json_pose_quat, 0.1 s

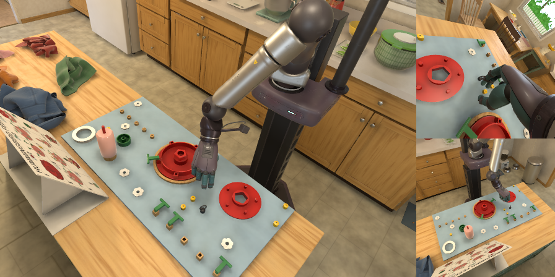R 519 12 95, 0 0 -100, 84 54 0, 25, tips 15 27 124, 24 67 126, 6 67 125, -10 41 66, -21 39 60. Base. Camera 987 322 843, -58 -41 -71, -64 76 9
{"arm": {"position": [0.519, 0.012, 0.095], "rotation": [0.001, -0.480, -0.877, 0.002], "gripper": 0.025, "thumb": [0.015, 0.027, 0.124], "index": [0.024, 0.067, 0.126], "middle": [0.006, 0.067, 0.125], "ring": [-0.010, 0.041, 0.066], "little": [-0.021, 0.039, 0.060]}, "base": [0.000, 0.000, 0.000]}

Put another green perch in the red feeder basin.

{"arm": {"position": [0.558, 0.058, 0.094], "rotation": [0.001, -0.382, -0.924, 0.001], "index": [0.024, 0.067, 0.125]}}
